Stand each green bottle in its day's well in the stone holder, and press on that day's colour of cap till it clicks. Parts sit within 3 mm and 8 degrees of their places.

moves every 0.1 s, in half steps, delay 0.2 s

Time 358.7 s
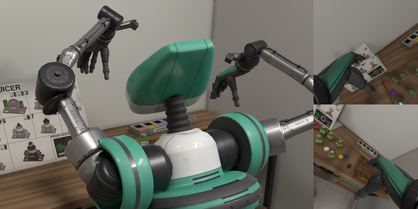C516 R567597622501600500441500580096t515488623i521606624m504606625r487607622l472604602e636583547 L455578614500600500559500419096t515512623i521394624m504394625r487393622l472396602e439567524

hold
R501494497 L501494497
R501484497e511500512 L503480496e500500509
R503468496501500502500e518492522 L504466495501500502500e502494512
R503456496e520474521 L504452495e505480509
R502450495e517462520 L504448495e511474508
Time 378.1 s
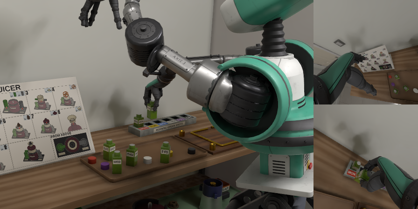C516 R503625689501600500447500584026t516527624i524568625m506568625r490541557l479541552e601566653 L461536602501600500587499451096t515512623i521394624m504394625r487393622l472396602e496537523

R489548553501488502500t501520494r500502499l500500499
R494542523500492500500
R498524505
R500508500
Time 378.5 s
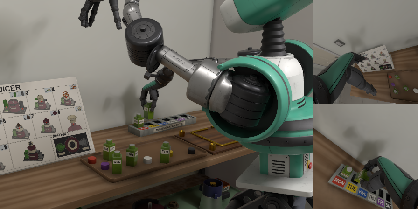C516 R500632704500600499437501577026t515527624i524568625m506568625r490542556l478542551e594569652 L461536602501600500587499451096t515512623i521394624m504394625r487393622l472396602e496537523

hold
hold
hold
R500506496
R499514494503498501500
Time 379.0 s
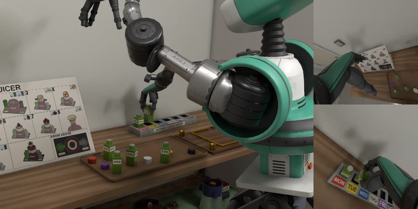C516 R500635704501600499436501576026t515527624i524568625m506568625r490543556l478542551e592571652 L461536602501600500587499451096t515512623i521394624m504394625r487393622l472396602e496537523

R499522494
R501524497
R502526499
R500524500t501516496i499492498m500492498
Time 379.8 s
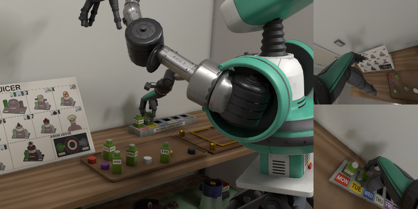C516 R500643704500600501435500576027t515527624i524569625m506569625r490543556l478542551e591574651 L461536602501600500587499451096t515512623i521394624m504394625r487393622l472396602e496537523

R502488499t500498500i500502500m500502500
R502468499t500493500i500506500m500506500r500499501l500499501e507482505
R498446492498502501500t500492500i500507500m500507500r500499502e510474506
R494438476498504501500i500504500m500505500r500498506l501498505e514472506
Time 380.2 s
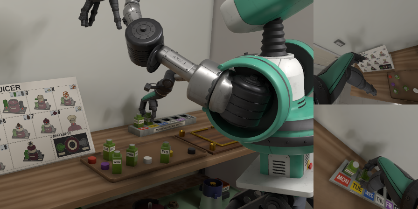C516 R500643704500600501435500576032t515525624i524571625m506571625r490543556l478542551e592574651 L461536602501600500587499451096t515512623i521394624m504394625r487393622l472396602e496537523

R488446443499508498500r500499504l501499504
R481460411499510498500r500499507l501499506
R475472391500514500500t500499500
R476482384500516500500r500499503l500499503
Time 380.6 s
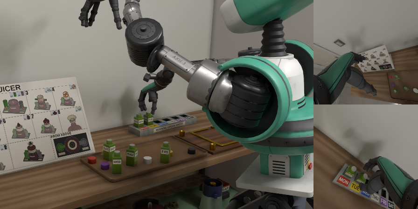C516 R499632698500600500437500578045t515517624i524577625m506578625r490541561l478540555e594569652 L461536602501600500587499451096t515512623i521394624m504394625r487393622l472396602e496537523

R475490382499518498500r500500502e475494495
R475492382497518499500l500500501e462494493
R475496382497520499500r500500501e453498488
R475498382500520500500e444502484
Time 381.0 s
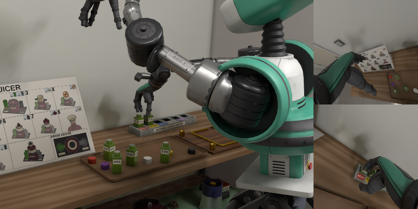C516 R494627676500600501446500584046t515516624i524577625m506578625r490540565l478539559e593567652 L461536602501600500587499451096t515512623i521394624m504394625r487393622l472396602e497537523

R475500382500520500500e437504479
R475502382499520498500e432508472
R474504385499520498500e426510466
R476504384500520500500e422512459
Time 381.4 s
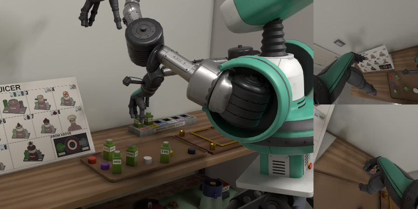C516 R489627652500600501459499591046t515516624i524577625m506578625r490540566l478539560e582567649 L461536602501600500587499451096t515512623i521394624m504394625r487393622l472396602e496537523

R476506384500520500500e424512454
R474506385500520500500e421512444
R474510385499518498500e425514438
R476510384500516500500e428516431
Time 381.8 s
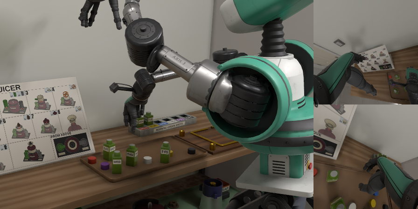C516 R483628628500600501473499596046t515516624i524577625m506578625r490540566l478539560e567569641 L461536602501600500587499451096t515512623i521394624m504394625r487393622l472396602e496537523

R475512387500514500500e434518426
R477516395498514501500e441518425
R483516421498510501500
R489516449500506500500
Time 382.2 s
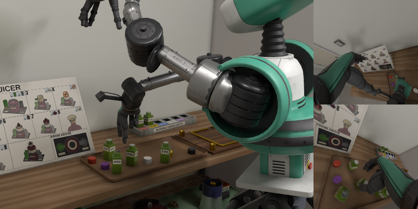C516 R478630604500600501485500599046t515516624i524577625m506578625r490540566l478539560e552573627 L461536602501600500587499451096t515512623i521394624m504394625r487393622l472396602e496537523

R495508478
hold
R500500500
hold
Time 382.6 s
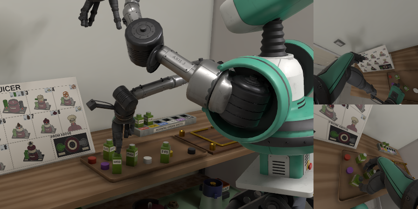C516 R476633592501600500490500600046t515516624i524577625m506578625r490540566l478539560e545575618 L461536602501600500587499451096t515512623i521394624m504394625r487393622l472396602e496537523

hold
hold
R499504494t500502500m500499500
R498514488t501508499i500497500m500496499r500500498l501500499
R498532488t500503500i500499500m500499500r500500499l501500500
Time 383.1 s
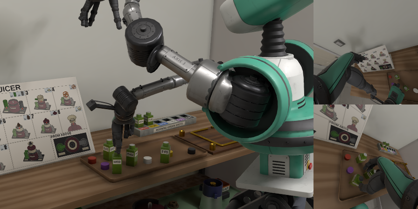C516 R475633592501600500490500599046t515516624i524577625m506578625r490540566l478539560e545575617 L461536602501600500587499451096t515512623i521394624m504394625r487393622l472396602e496537523

R500546491t500507500i499496500m500496500r500500498l500500499
R501542497t500501501i500496501r500500501l500500501
R500530500t500507500i500491500m500491500
R500514500t500503500i500494500m500494500
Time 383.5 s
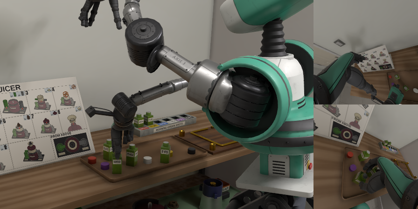C516 R475639590501600500490500599038t515522624i524575625m506575625r490540565l479539559e544579615 L461536602501600500587499451096t515512623i521394624m504394625r487393622l472396602e496537523

Rt500509498i500496499m500496499r500500499l500500499
Rt501517496i499494498m500495498r500500497l501500497
R502498499t502522493i499491497m500492496
R501484502i499490497m500491497r500500497l501501497
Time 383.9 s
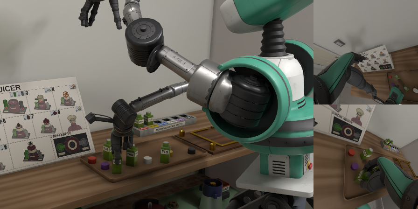C516 R475643590500600500490500599029t515525624i524569626m506569625r490540566l479539560e545580614 L461536602501600500587499451096t515512623i521394624m504394625r487393622l472396602e496537523

R501462506t502521494i499489497m500490497r500500497
R507434521500496500500t502520494l500500498e509462529
R512414541500492500500m499489497r500500497l500500498
R518412565500490500500l500500498
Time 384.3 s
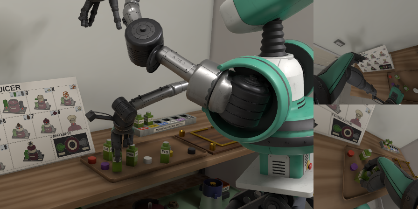C516 R475640590501600500490500599026t515528624i524569625m507569625r490540562l479540556e545579615 L461536602501600500587499451096t515512623i521394624m504394625r487393622l472396602e496537523

R525424582500488500500
R528438596500488500500r500501498l500501498
R530448601499488498500e566466570
R530458606499486498500e570468565
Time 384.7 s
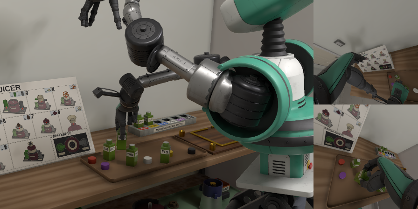C516 R479623602500600500483500599026t516528624i524569625m506569625r490540559l479540554e551570627 L461536602501600500587499451096t515512623i521394624m504394625r487393622l472396602e496537523

R531464608500486500500m500490496r499501498l500501499e576476560
R532472610502486499500e580484553
R530474610502484499500e579486544
R532484610500484500500r500502499e581492539
